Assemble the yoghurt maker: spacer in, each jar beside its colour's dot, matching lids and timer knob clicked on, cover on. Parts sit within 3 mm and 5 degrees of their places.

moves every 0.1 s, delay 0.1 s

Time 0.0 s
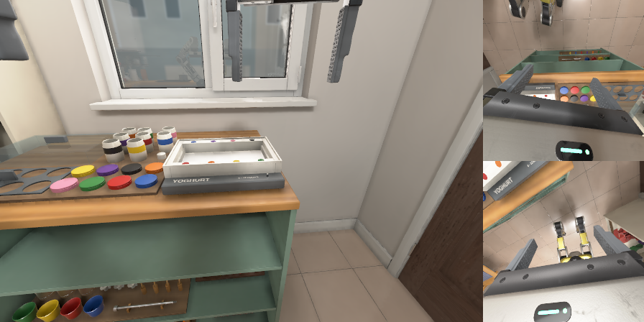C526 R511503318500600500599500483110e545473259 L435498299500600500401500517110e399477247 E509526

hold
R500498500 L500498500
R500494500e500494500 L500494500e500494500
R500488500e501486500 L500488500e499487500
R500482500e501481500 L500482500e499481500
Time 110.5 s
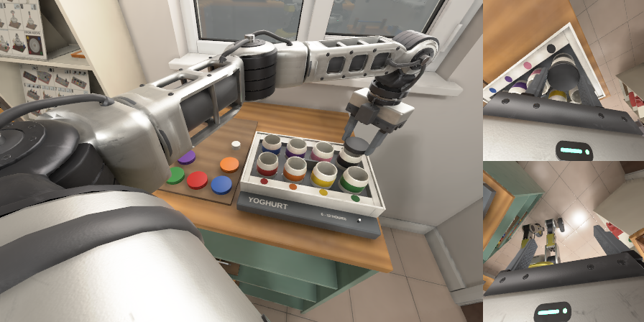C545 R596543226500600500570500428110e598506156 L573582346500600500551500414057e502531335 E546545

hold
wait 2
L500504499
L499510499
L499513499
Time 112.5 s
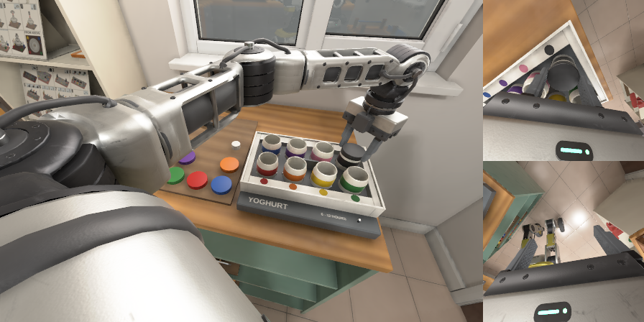C545 R596543226500600500570500428110e598506156 L573587345500600500551500414057e501533335 E546545

L500502501500500500510
L500502501500500500509
hold
hold
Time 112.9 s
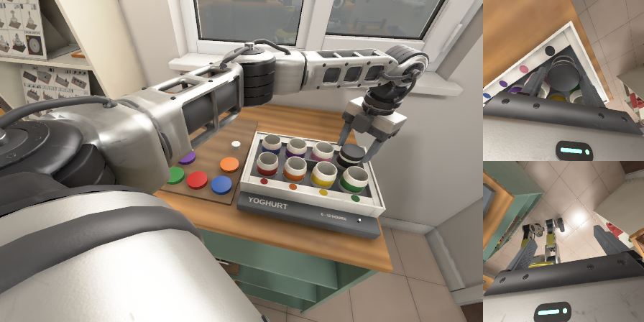C545 R596543226500600500570500428110e598506156 L573587346500600500551500414066e501533335 E546545

L500499500
L500493500
L498485499
L492479499
L483477500
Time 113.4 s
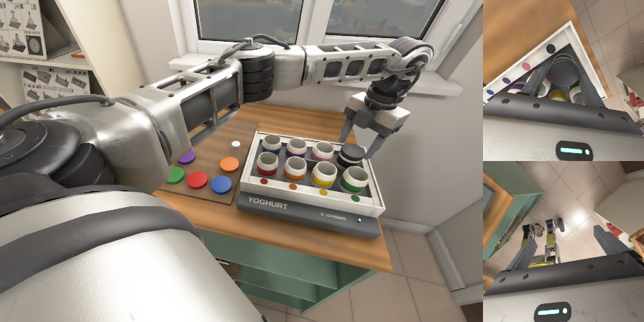C545 R596543226500600500570500428110e598506156 L572583346500600500551500414066e501532335 E546545

L468486500
L455497499500500501504
L448504499
L446506499
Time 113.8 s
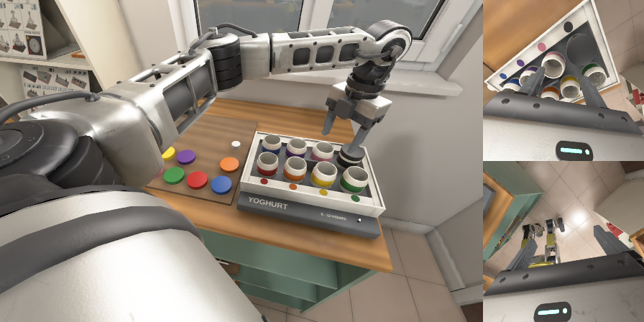C545 R596543226500600500570500428110e598506156 L554578345500600501551501414070e482530344 E546545

L445506499
L445505498
L445506498
L445506499
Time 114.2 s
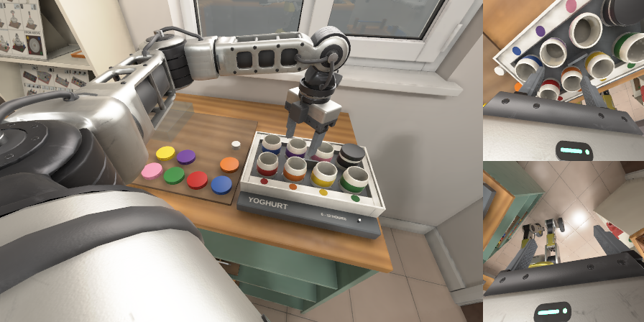C545 R596543226500600500570500428110e598506156 L529581345500600501551501414070e458532347 E546545

L445506499
L446506499
L446506499
L445505499
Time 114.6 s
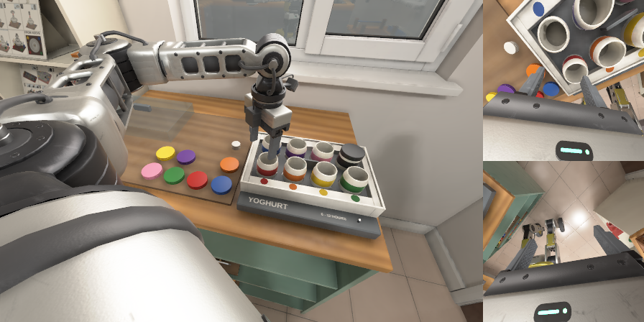C545 R596543226500600500570500428110e598506156 L505583344500600501551501414070e433532342 E546545

L445505498
L446505498
L446505499
L446505499
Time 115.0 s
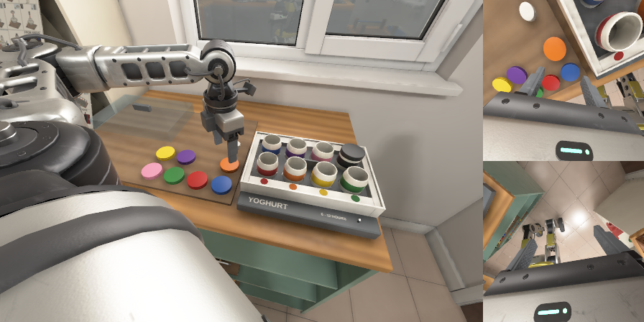C545 R596543226500600500570500428110e598506156 L481585344500600501551501414070e411530328 E546545

L446505499e460495457
L447506499e466496455
L450510499e472494456
L454517498e478495460
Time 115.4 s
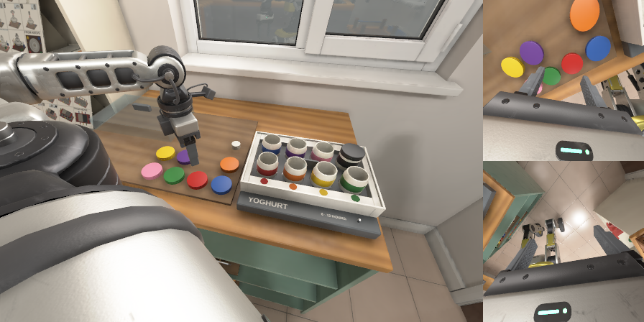C545 R596543226500600500570500428110e598506156 L458588343500600500551500414070e395527308 E546545

L467525499500500500500
L482530500
L492526500
L498517500
